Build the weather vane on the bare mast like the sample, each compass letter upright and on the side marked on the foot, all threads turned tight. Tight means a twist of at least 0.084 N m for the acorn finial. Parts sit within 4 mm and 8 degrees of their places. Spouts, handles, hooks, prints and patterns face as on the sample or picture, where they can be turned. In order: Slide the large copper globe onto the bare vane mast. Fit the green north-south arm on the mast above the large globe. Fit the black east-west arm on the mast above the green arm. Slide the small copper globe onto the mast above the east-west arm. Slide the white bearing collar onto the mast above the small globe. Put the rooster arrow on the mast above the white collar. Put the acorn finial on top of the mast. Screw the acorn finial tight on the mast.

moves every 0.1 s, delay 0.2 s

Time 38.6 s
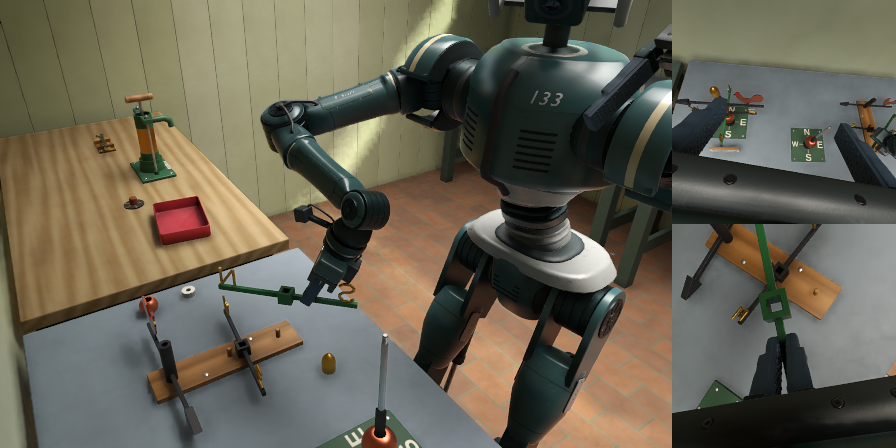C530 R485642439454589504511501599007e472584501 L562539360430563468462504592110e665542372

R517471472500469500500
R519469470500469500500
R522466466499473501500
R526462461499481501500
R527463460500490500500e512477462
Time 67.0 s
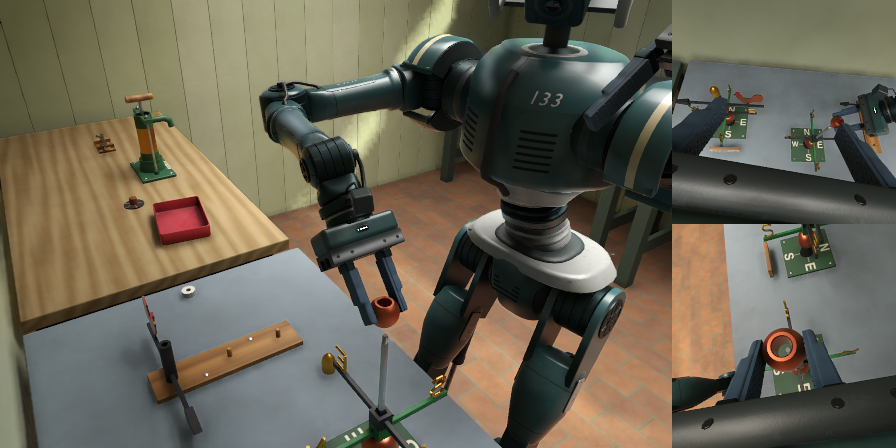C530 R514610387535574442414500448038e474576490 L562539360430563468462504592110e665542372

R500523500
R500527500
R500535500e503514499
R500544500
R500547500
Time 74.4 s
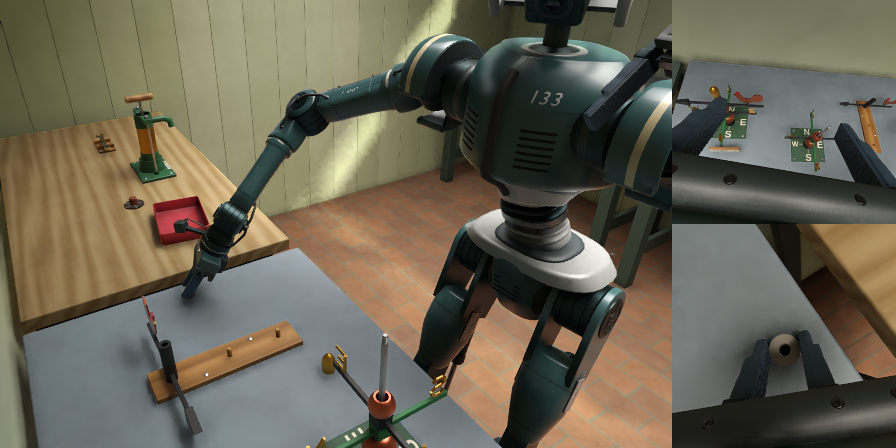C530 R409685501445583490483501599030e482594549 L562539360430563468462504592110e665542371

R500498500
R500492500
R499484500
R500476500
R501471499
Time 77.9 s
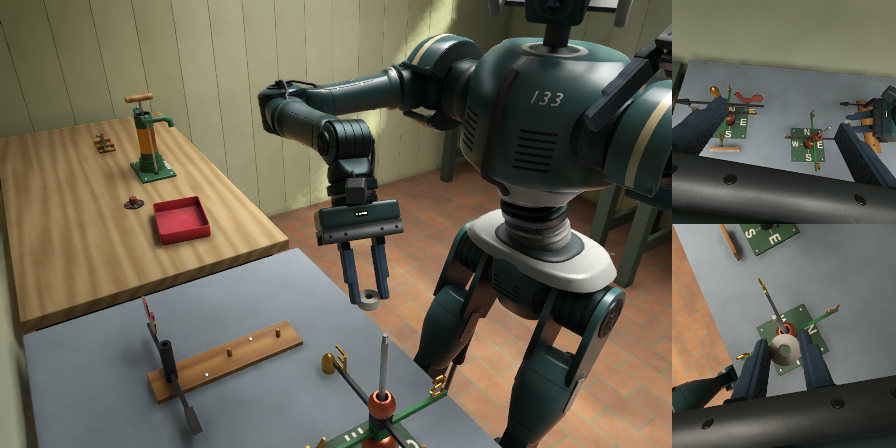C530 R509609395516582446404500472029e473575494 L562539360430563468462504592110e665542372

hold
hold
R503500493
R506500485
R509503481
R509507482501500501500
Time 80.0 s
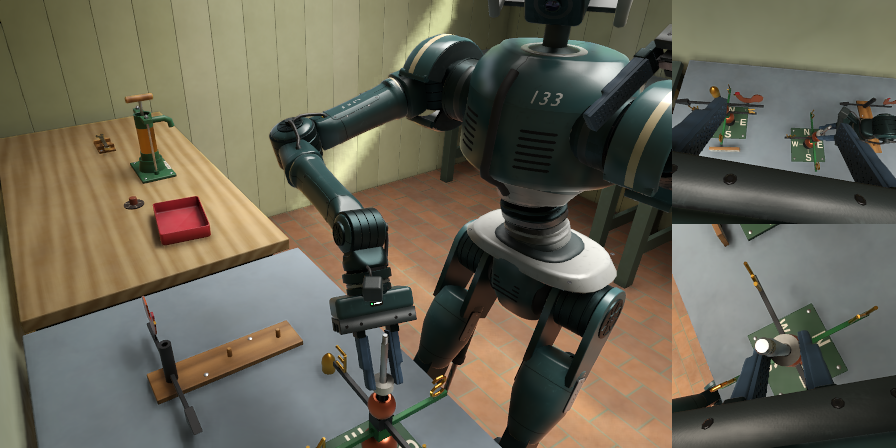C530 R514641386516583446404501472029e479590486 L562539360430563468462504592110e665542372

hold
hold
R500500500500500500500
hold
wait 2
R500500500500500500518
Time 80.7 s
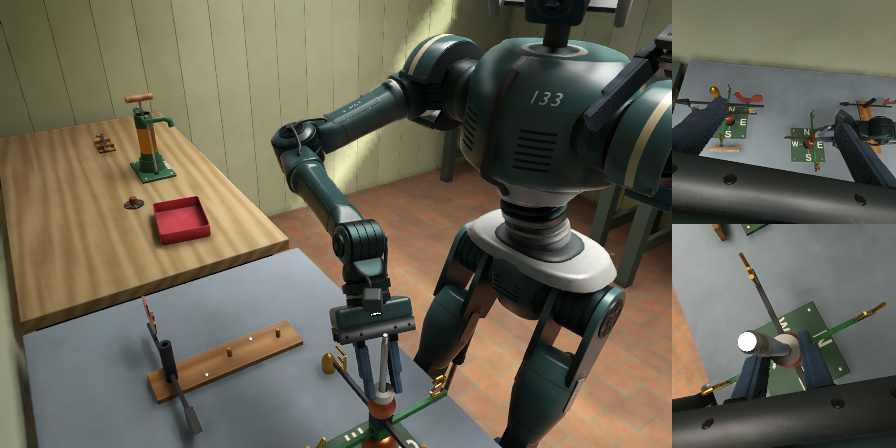C530 R514643386516583446404501472029e479591486 L562539360430563468462504592110e665542371

hold
hold
hold
hold
R499496504
R497491510
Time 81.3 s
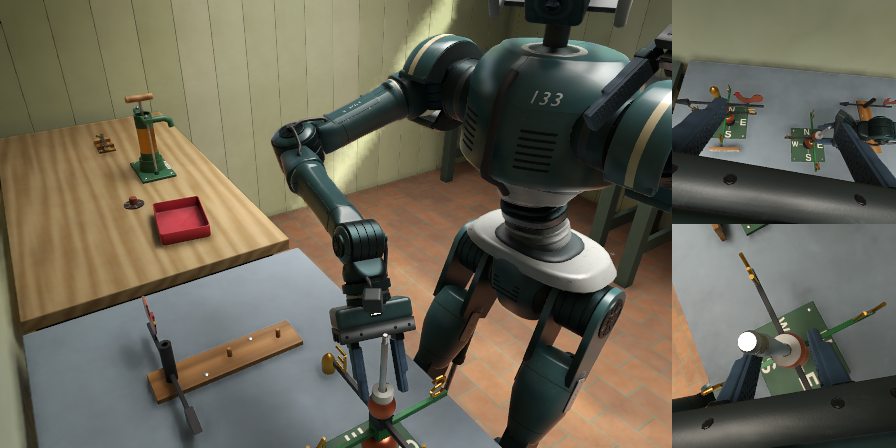C530 R514643386516583446404501472047e479591486 L562539360430563468462504592110e665542372

R494484516
R491480521
R485481523501502500500
R480485524501505500496
R474491522500507500500
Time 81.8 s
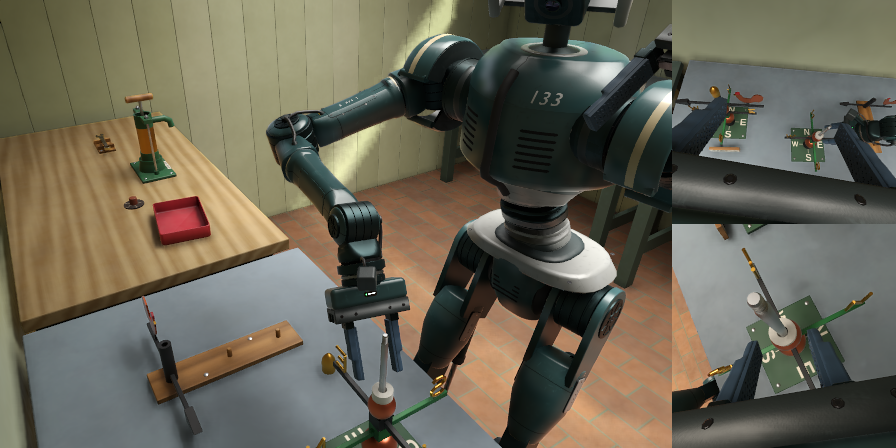C530 R511636394516583446404500472047e475587495 L562539360430563468462504592110e665542371

R469498521500508500500
R460504521500512499500
R452508523500516500500
R447510525500519500500
R443511527501521500500e499499529
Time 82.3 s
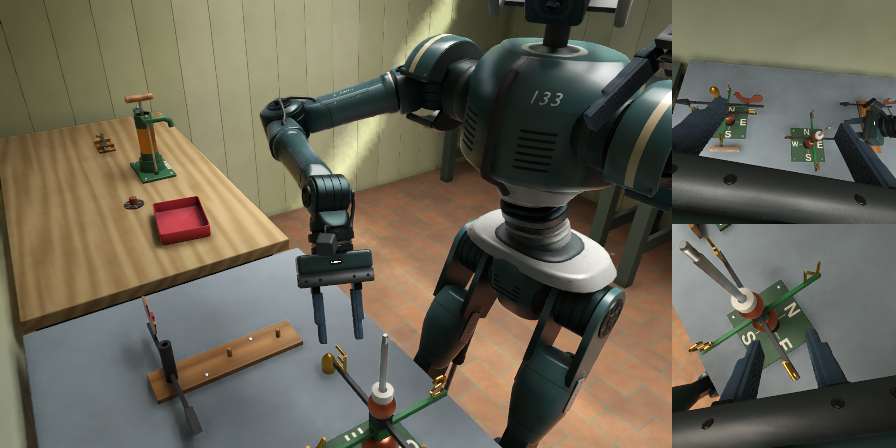C530 R493634405507583444401501489043e471586511 L562539360429563468462504592110e665542371

R441511527500523500500e500498527
R441511527500524500500e501499524
R442512529500524500500e502501521
R442511529500524500500e502501517
R443510528500522500500
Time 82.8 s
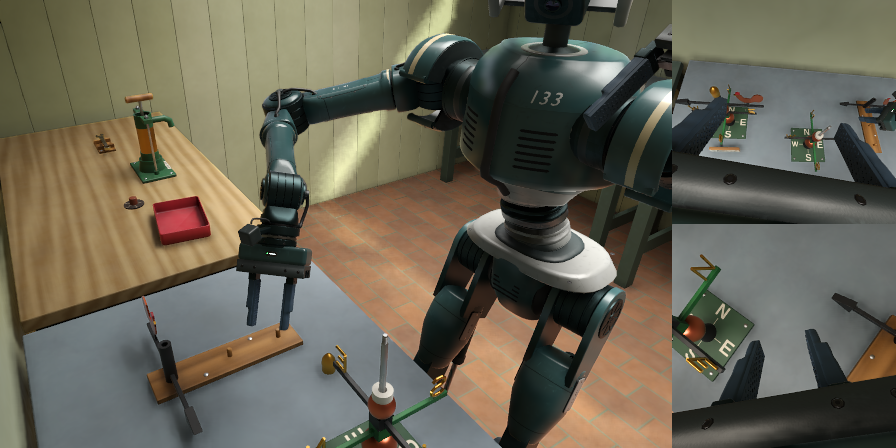C530 R463640420485583446404501529043e472586525 L562539360430563468462504592110e665542371

R443510528500521500500
R447512526500518500500
R454514522501514500500
R463516514500510501500
R472519506500507501500
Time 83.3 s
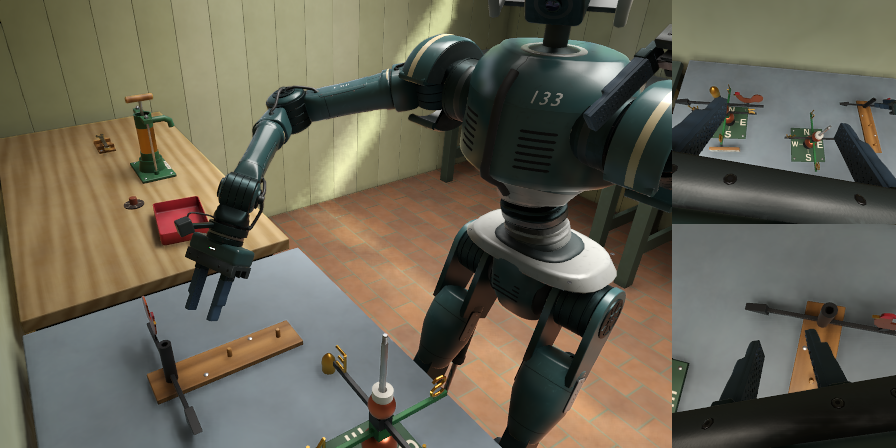C530 R433646434467583456422502562043e473587529 L562539360429563468462504592110e665542371

R482519501500504500500
R490514498500502500500
R496508498
R499504499
hold
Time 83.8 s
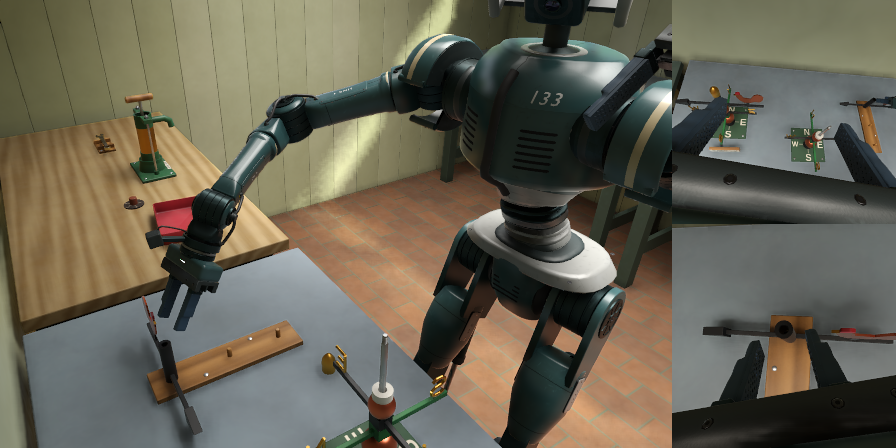C530 R422654436463583459428502570043e473591525 L562539360430563468462504592110e665542372

hold
R499505498
R497511496
R495519493501500500500
R493524492
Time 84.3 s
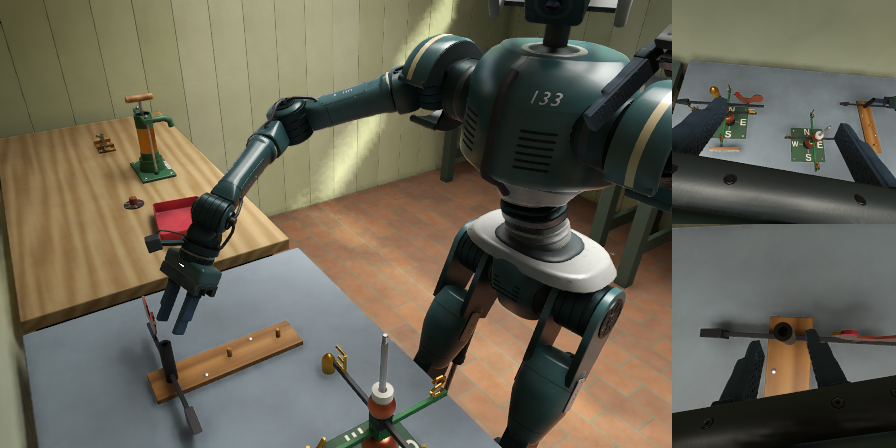C530 R422656436463583459428502570043e473592523 L562539360430563468462504592110e665542372

R494524492
R495520494
R496513495
R497509497
R498505498
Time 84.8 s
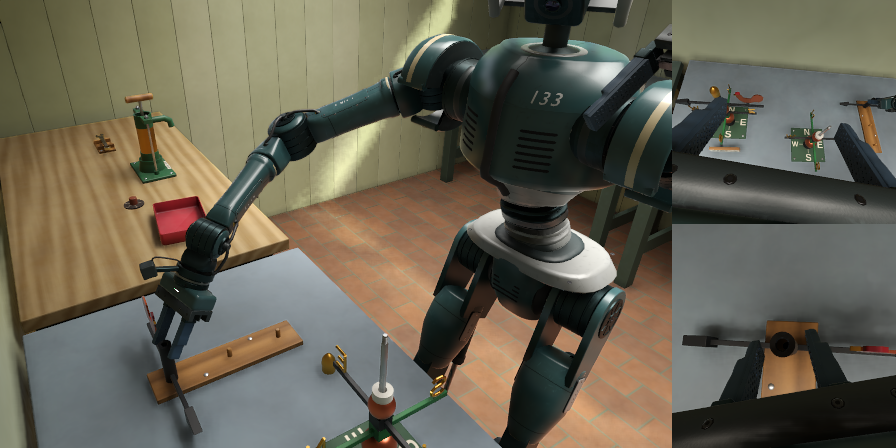C530 R419668432463584460428501570043e475597515 L562539360430563468462504592110e665542372

hold
hold
hold
R500500500500500500467
hold
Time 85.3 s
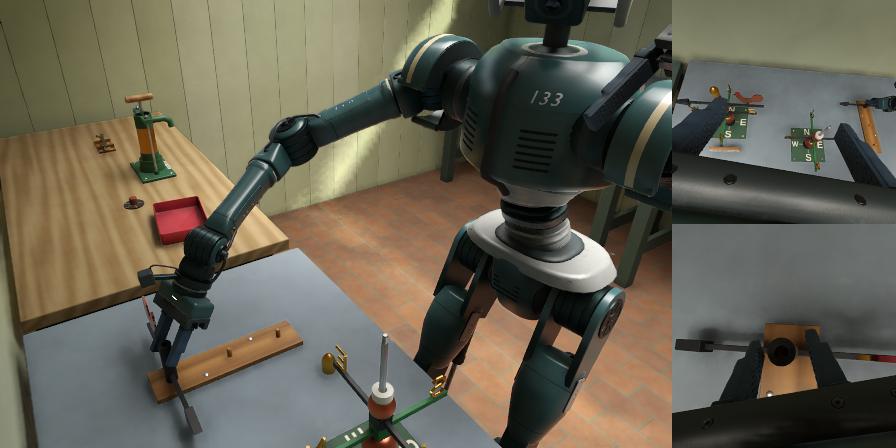C530 R418669431463584460428501570043e475598514 L562539360430563468462504592110e665542372

hold
hold
hold
hold
R500496500
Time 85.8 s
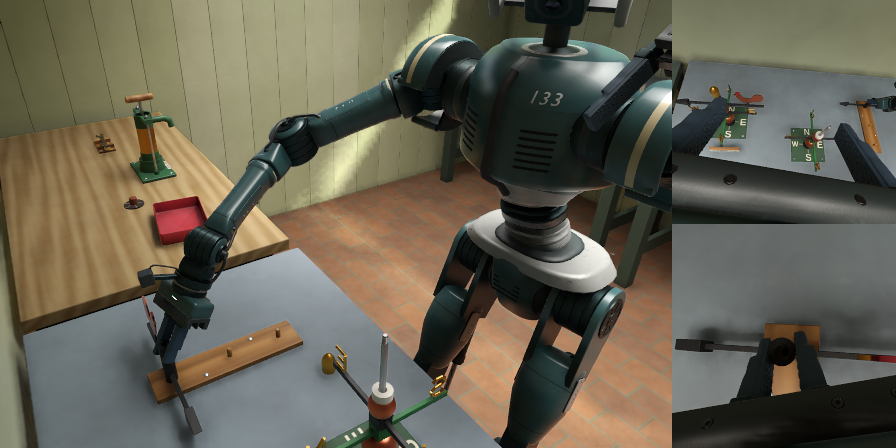C530 R418669431462584460428501570022e475598514 L562539360430563468462504592110e665542371

R500489500
R500480499e495487505
R500474500
R500472500
R500472500
R501469499
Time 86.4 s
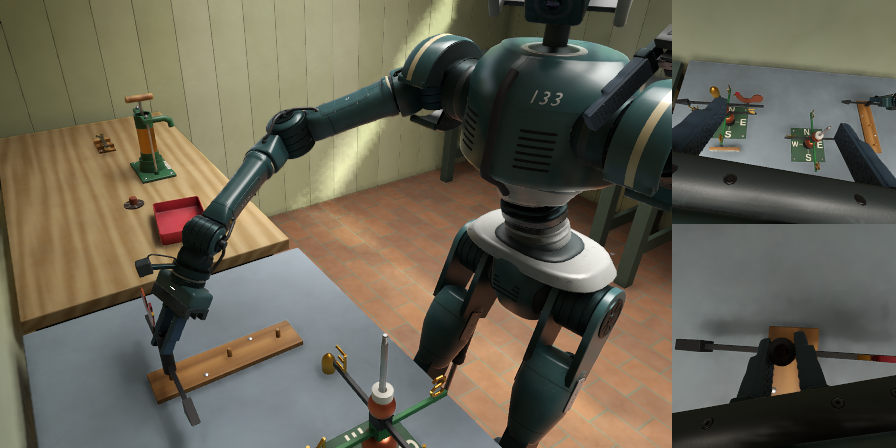C530 R418661431462584460428501570022e473592517 L562539360430563468462504592110e665542371

R503466498
R508464495
R516467490
R524470485
R532473481
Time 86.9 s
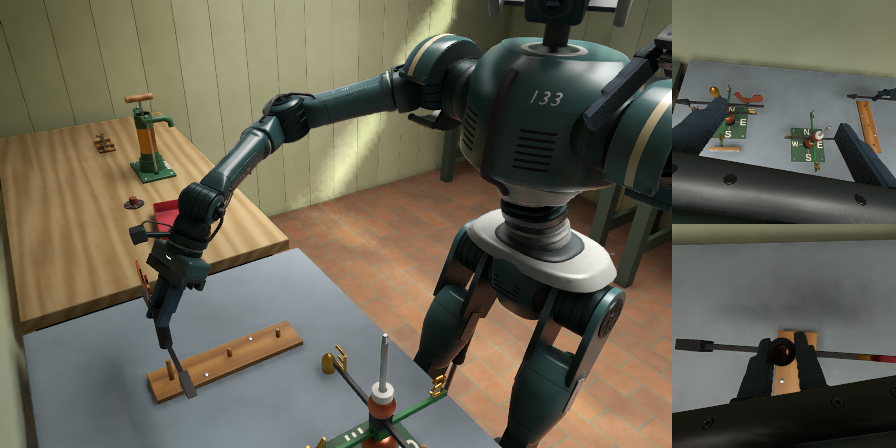C530 R421644430463584460428501570022e471585520 L561539360430563468462504592110e665542371

R539472477
R544471474
R546470473
R546470473e499488478
R546469472e500486473
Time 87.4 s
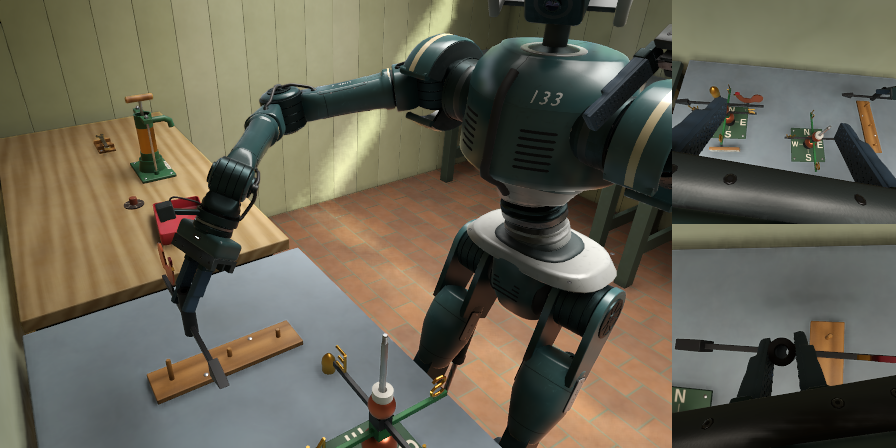C530 R440629419463584460428501570022e470581514 L562539360430563468462504592110e665542371

R547470473e501484472
R547471473e503485470
R546470473
R546470472
R547472472
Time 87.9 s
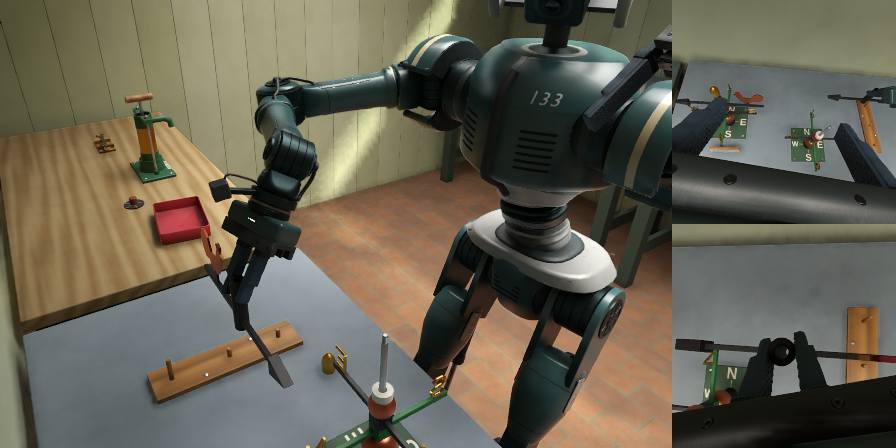C530 R465613404463584460428501569022e472573498 L562539360430563468462504592110e665542372

R547474473
R546477474
R543482475
R537486479499499500500
R528491484
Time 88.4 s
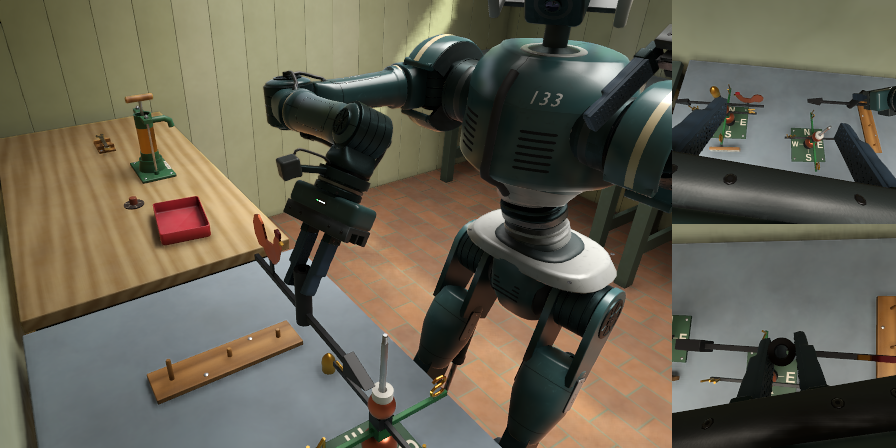C530 R490599390463584460428501569022e480566477 L562539360430563468462504592110e665542372

R519495489
R510499494
R504500498
hold
hold
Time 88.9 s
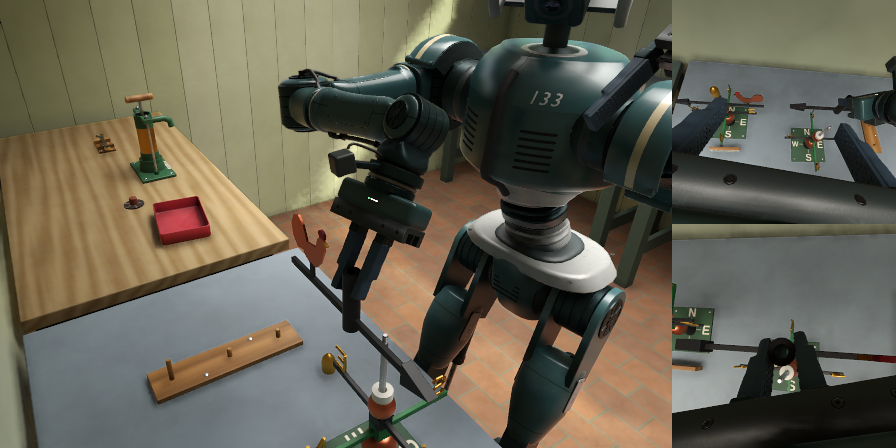C530 R501596384463584460427501569022e485564470 L562539360430563468462504592110e665542372

R507499502
R516499504
R524500505501501500500
R525503506
R519509505501500500500
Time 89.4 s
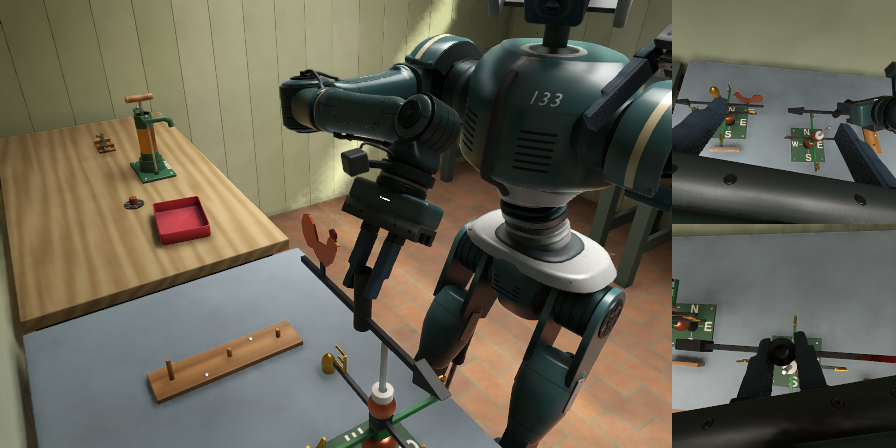C530 R507597385463584460428501569022e486564468 L562539360430563468462504592110e665542372

R510514503
R503517501
R501516500
R500513500
R500512500
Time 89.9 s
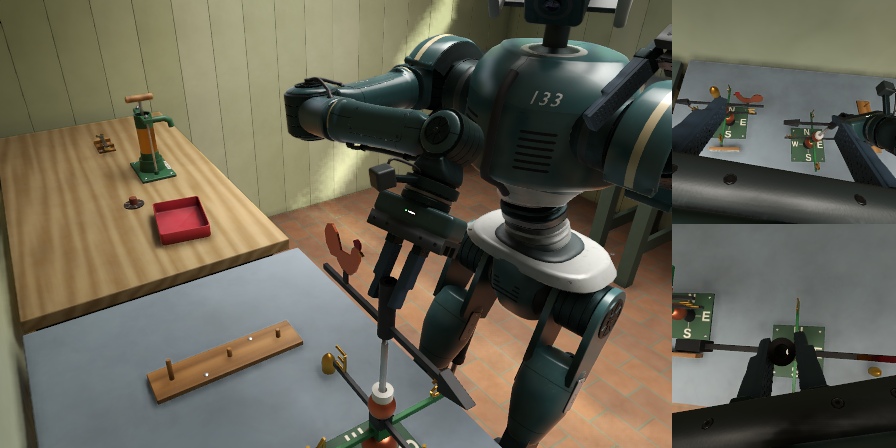C530 R512604386463584461428501569022e487567467 L562539360430563468462504592110e665542372

R500514501
R500519500
R501528500
R501536500
R501535500
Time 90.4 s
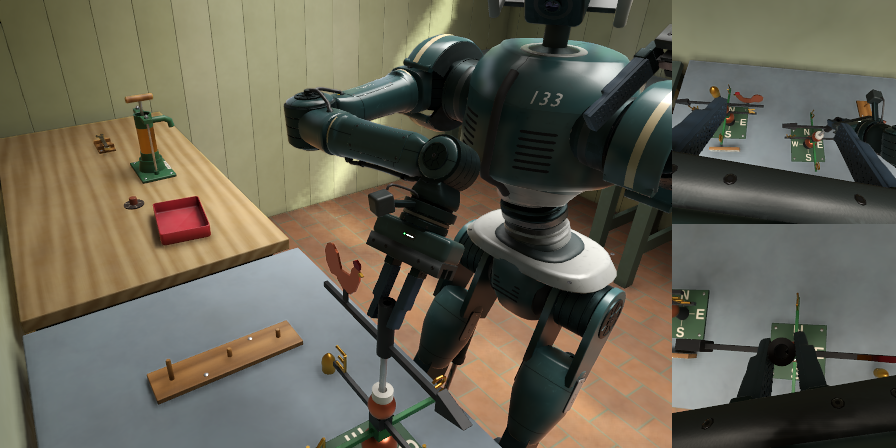C530 R512614386463584461428501569022e487573467 L562539360430563468462504592110e665542372

R501530501
R501520501
R501513500
R501505500
hold
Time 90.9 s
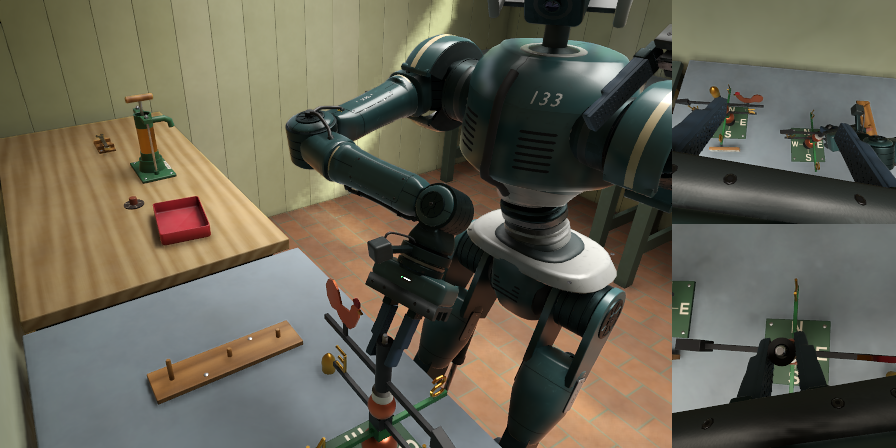C530 R512628386463584461428501569022e487580468 L561539360430563468462504592110e665542372

hold
R500500500
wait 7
R500500500500500500517
hold
hold
hold
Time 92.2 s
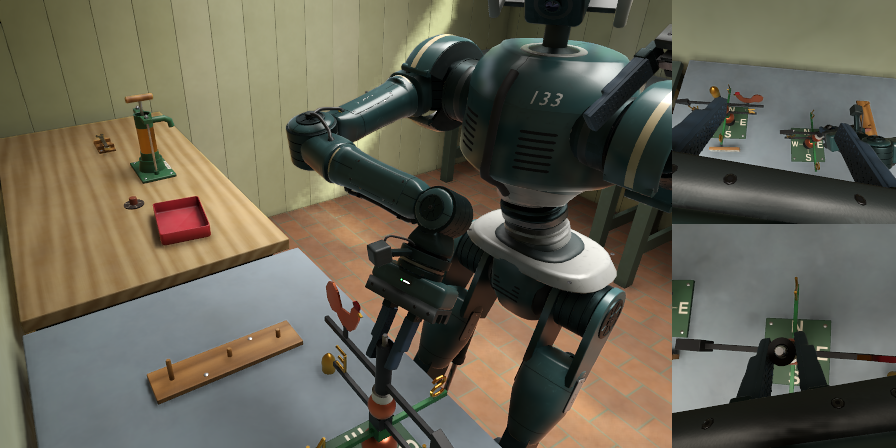C530 R512628386463584461428501569031e487580468 L562539360430563468462504592110e665542372

hold
R502496502
R505491505
R508484509
R511478513
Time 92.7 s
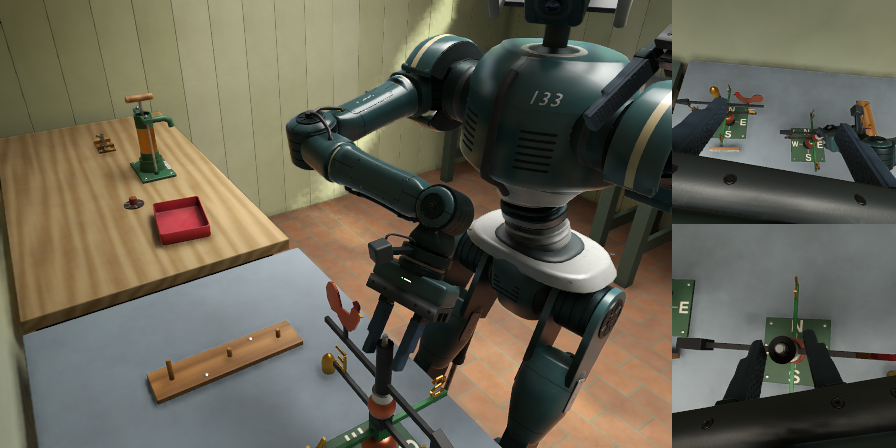C530 R513626387463584461428501569039e487579468 L562539360430563468462504592110e665542372

R510479517500498500500
R508486521501496499510
R505496526503493498500
R502506530504489497500
R498517536506483496500
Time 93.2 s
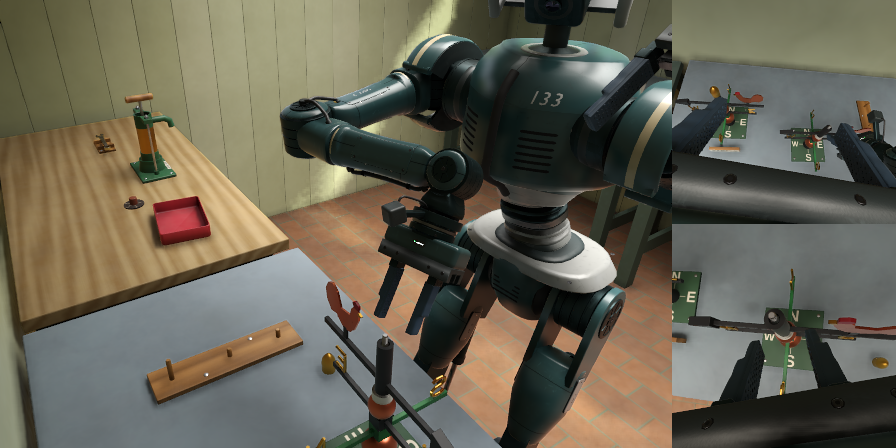C530 R517618397466585460424501565049e483576472 L562539360430563468462504592110e665542372

R496524541508478495500
R495528542510474495500
R494529542511471496500
R492529539511471497500
R489529536511471498500
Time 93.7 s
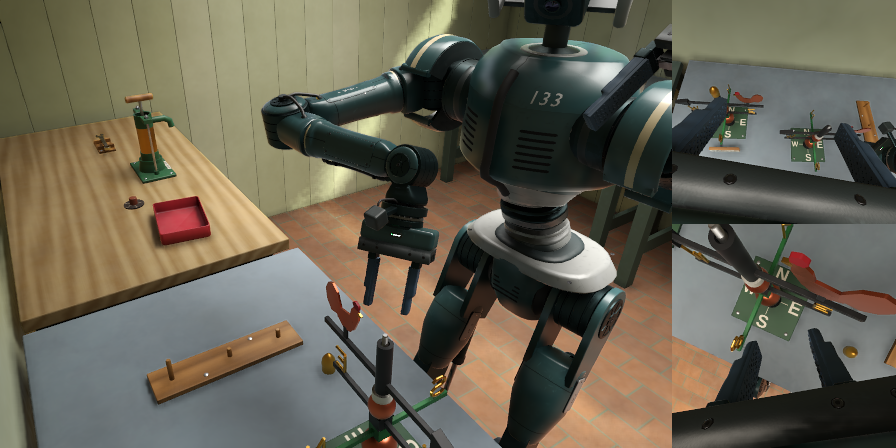C530 R515630418489593464404500528049e473580495 L562539360429563468462504592110e665542372

R486530532512471499500
R484530528511472500500
R480531524511473501500
R475532520510473503500
R472536516510473504500
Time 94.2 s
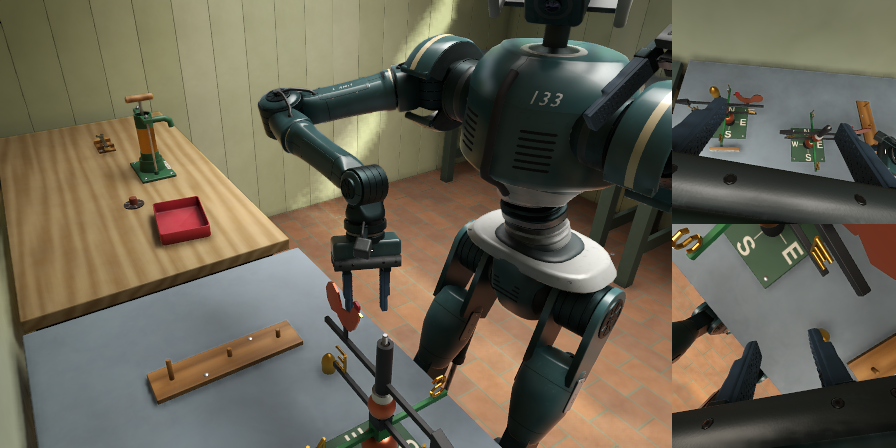C530 R508646434505598482403501478049e471582510 L562539360429563468462504592110e665542372

R469540513509474504500
R473541511508477504500
R480537508506483504500e503509491
R489529504503490503500e502506493
R495521502501495502500
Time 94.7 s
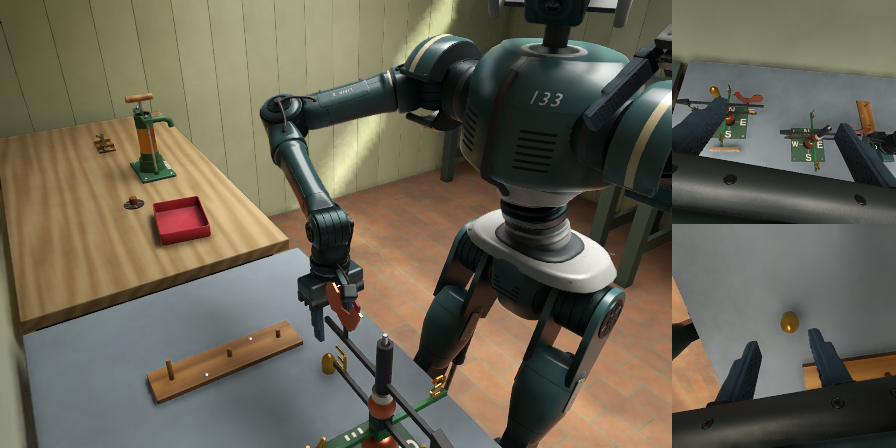C530 R494666441503600498420501439049e472586509 L561539360430563468462504592110e665542372

R499512501
hold
hold
hold
hold
R500508499
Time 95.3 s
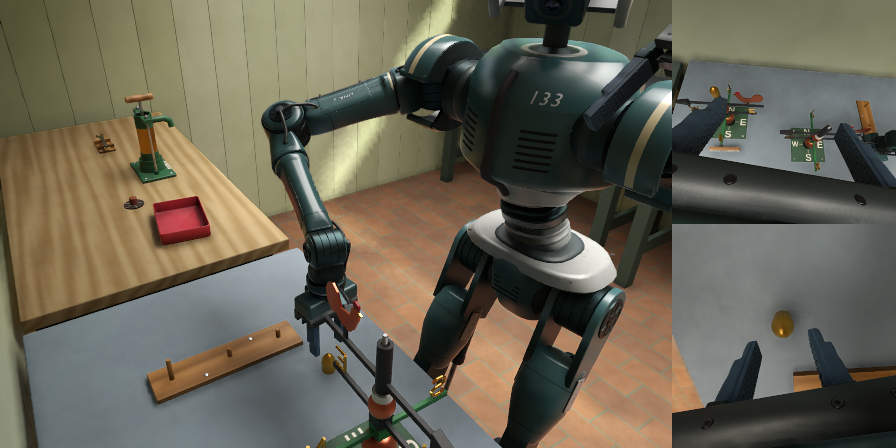C530 R493672441501600499423500436049e472588508 L562539360430563468462504592110e665542372

R501517499
R501525499
R501527499
R502523499
R501515499
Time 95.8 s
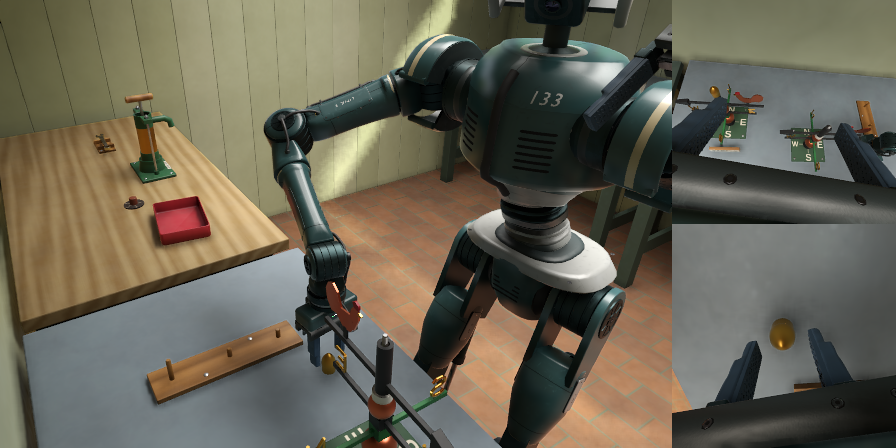C530 R493681441501600500423500436049e474593506 L562539360430563468462504592110e665542372

R500507499
hold
R500500500
hold
R500500500500500500473
hold
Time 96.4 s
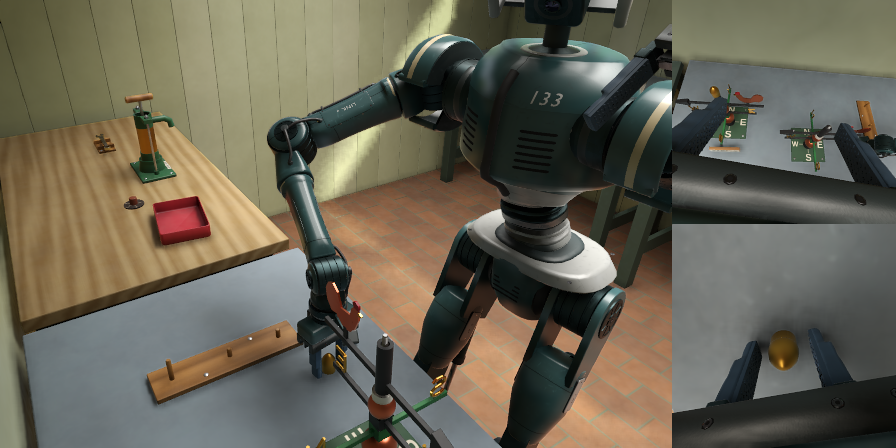C530 R493685440501600499423500436049e475595505 L562539360430563468462504592110e665542372

hold
hold
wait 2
R500499500500500500493
R500492500500500500504
R500483500
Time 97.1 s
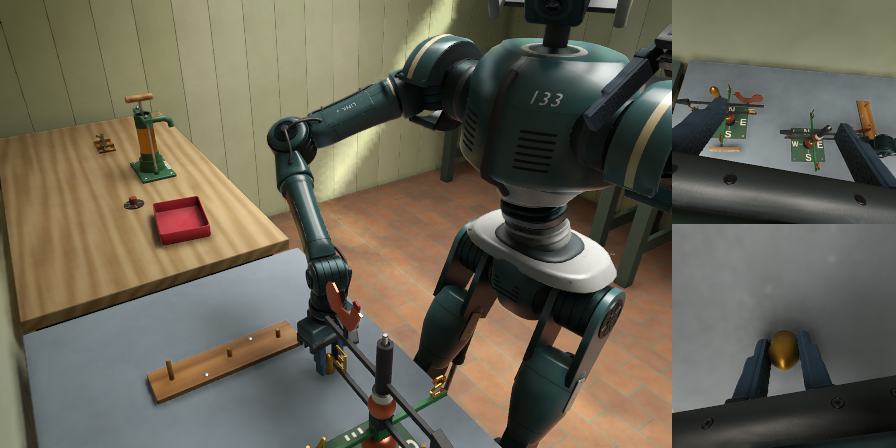C530 R493685441501600499423500436027e475595505 L562539360430563468462504592110e665542372

R500474500
R499467500
R499456500
R500445499
R500439499500501499500
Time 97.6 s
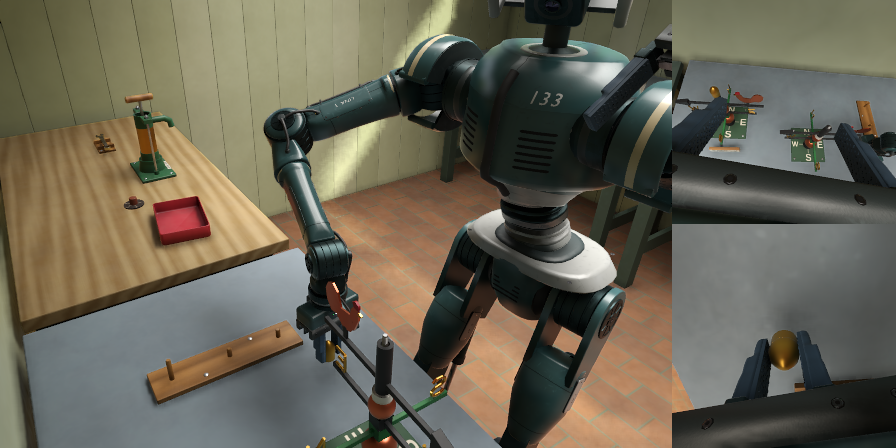C530 R493673441501600499423500436027e472588508 L562539360430563468462504592110e665542372

R501437498500499499500e494467506
R500437498500491500500e496466502
R500436498500481500500e497466503
R501438498501474500500
R501441497501470500500
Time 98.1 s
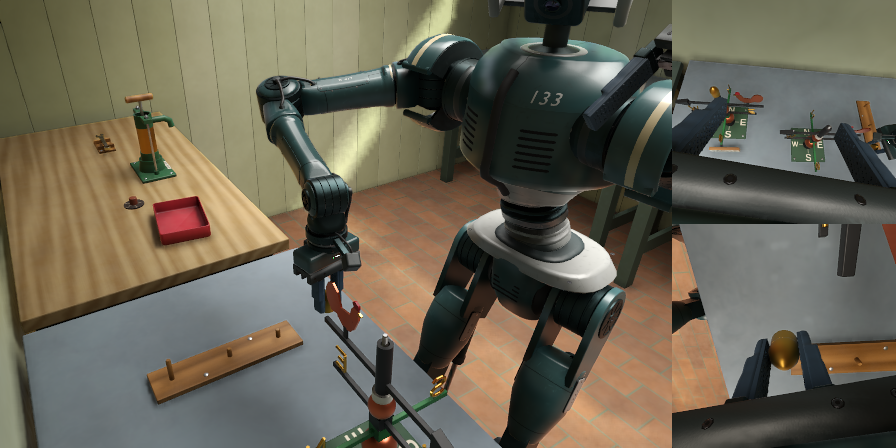C530 R493640440501600499429500429027e469571511 L562539360430563468462504592110e665542372

R501446496501468500500
R501451496500468500500
R502459495500472500500
R502467494500476500500
R502480491500481500500
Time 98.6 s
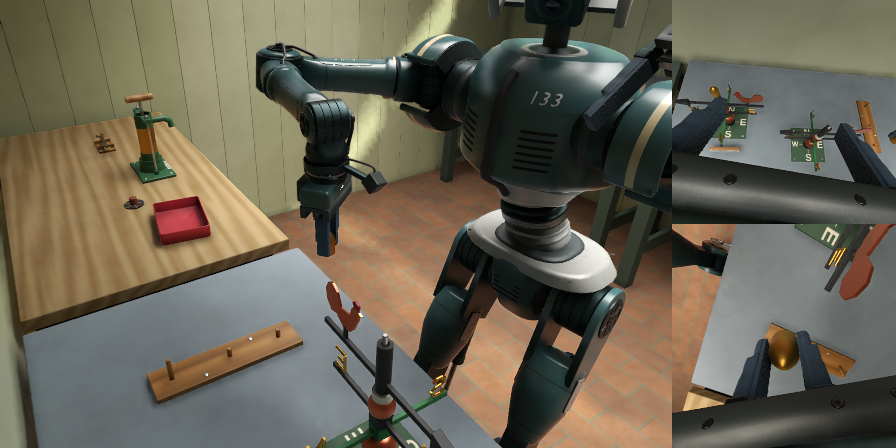C530 R494611439501600499477500403027e470558510 L562539360430563468462504592110e665542372

R504491487500484500500
R506500479500483500500
R509506470500478500500
R512508461500473500500
R515508455500470500500
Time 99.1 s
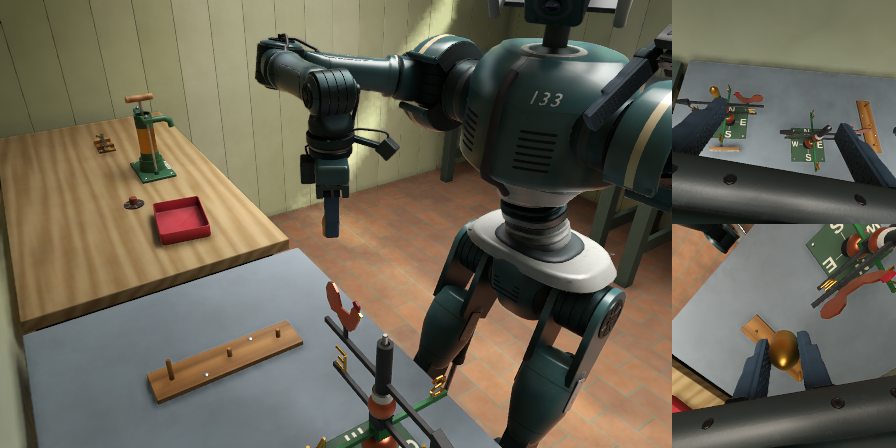C530 R496604431501600500513500401027e472557500 L562539360430563468462504592110e665542372

R516507450499468500500e518501452
R517507448499470500500
R515505452499476501500
R513504460499483501500
R508503471499490500500
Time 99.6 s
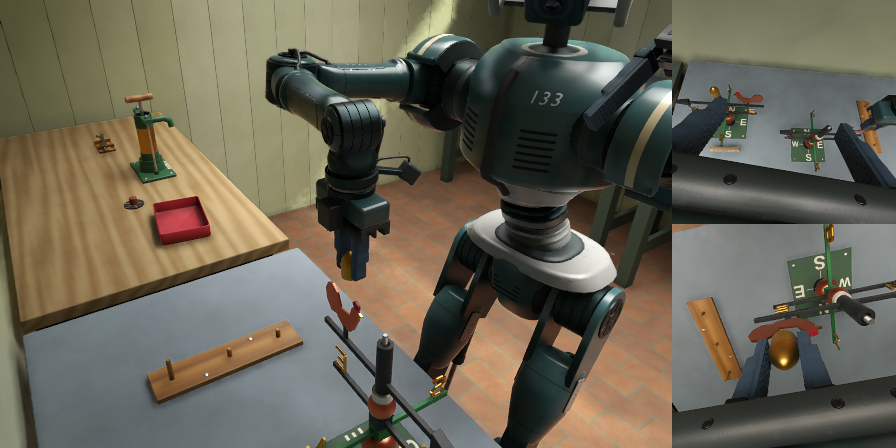C530 R505608406502600500562499422027e482559475 L562539360430563468462504592110e665542372

R505502482500495500500
R502501492
hold
R500499500
R500499500
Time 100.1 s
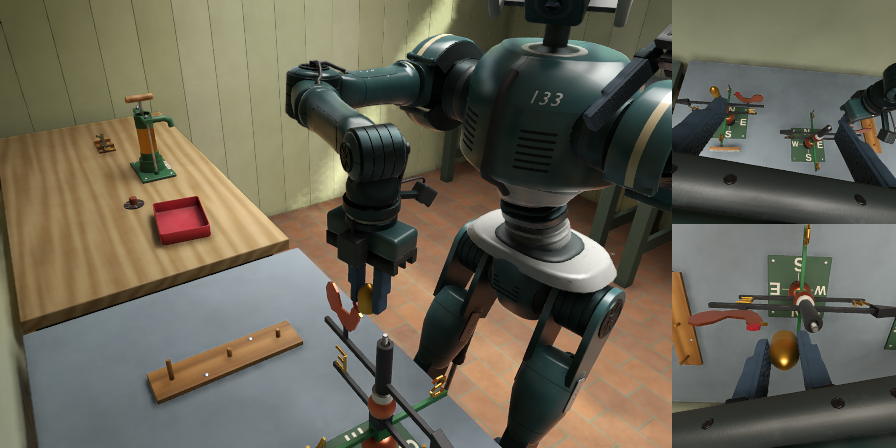C530 R508610395501600500572499431027e488559467 L562539360430563468462504592110e665542372

R501499498
R506500493
R511500488
R513503484
R512508485
R508513491
